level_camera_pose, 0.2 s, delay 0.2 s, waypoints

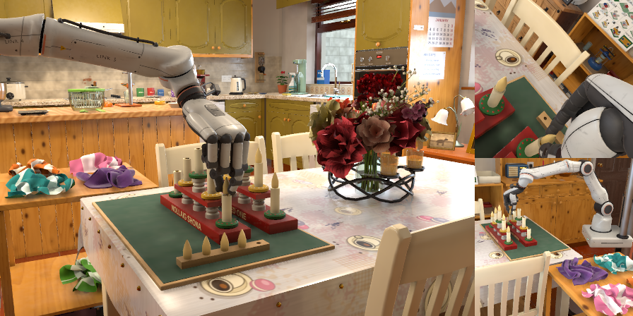R -26 233 961, 0 100 1, 75 1 -67, 3, tips 22 48 177, 23 81 178, 9 64 99, -14 59 88, -31 58 80. Camera 1136, 0 18 98, 100 1 0
R493558490500600501575501433003t500500500i500500500m500500500r500500500l500500500

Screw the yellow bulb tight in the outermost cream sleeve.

R494558491499600500575500433009t497496500i503504500m500500499
